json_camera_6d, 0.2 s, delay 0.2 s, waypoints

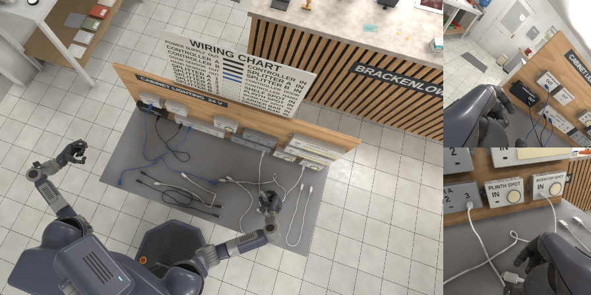R 217 241 1362, -40 -24 88, 79 -58 20, 19, tips 15 23 124, 15 70 125, 6 43 74, -10 40 66, -21 39 60. L -630 23 1277, 99 4 14, 1 95 -31, 25, tips 16 -19 107, 17 -74 108, 6 -44 74, -10 -40 66, -21 -39 60. Base. Camera 1402, 0 -31 -95
{"right": {"position": [0.217, 0.241, 1.362], "rotation": [-0.467, -0.777, -0.422, 0.790, -0.581, 0.196], "gripper": 0.019, "thumb": [0.015, 0.023, 0.124], "index": [0.015, 0.070, 0.125], "middle": [0.006, 0.043, 0.074], "ring": [-0.010, 0.040, 0.066], "little": [-0.021, 0.039, 0.060]}, "left": {"position": [-0.630, 0.023, 1.277], "rotation": [0.144, -0.309, -0.940, 0.007, 0.950, -0.312], "gripper": 0.025, "thumb": [0.016, -0.019, 0.107], "index": [0.017, -0.074, 0.108], "middle": [0.006, -0.044, 0.074], "ring": [-0.010, -0.040, 0.066], "little": [-0.021, -0.039, 0.060]}, "base": [0.000, 0.000, 0.000]}

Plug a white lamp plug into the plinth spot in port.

{"right": {"position": [0.219, 0.244, 1.381], "rotation": [-0.474, -0.777, -0.413, 0.789, -0.584, 0.193], "gripper": 0.009, "thumb": [0.016, 0.033, 0.122], "index": [0.016, 0.061, 0.124], "middle": [0.006, 0.043, 0.072], "ring": [-0.010, 0.040, 0.064], "little": [-0.021, 0.040, 0.059]}, "left": {"position": [-0.630, 0.023, 1.276], "rotation": [0.148, -0.307, -0.940, 0.006, 0.951, -0.310], "gripper": 0.025, "thumb": [0.017, -0.019, 0.107], "index": [0.017, -0.074, 0.108], "middle": [0.006, -0.044, 0.074], "ring": [-0.010, -0.041, 0.065], "little": [-0.021, -0.039, 0.058]}, "base": [0.000, 0.000, 0.000]}
